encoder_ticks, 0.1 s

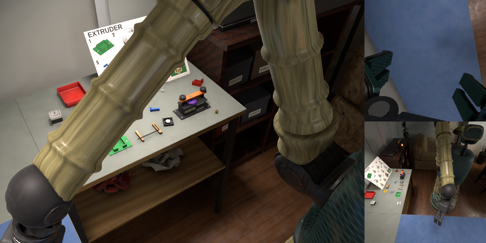R joints 167 13 -3 113 -23 -33 -40, 710 -348 297, 35 -6 -93, -70 64 -31, 112. Torso joints 557. Base. Camera 642 -19 895, -46 -56 -68, -79 62 2
3946,2200,2011,3335,1782,1668,1588,112,557,0,0,2048

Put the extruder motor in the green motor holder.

3947,2199,2010,3335,1782,1668,1588,112,557,16,-1,1963
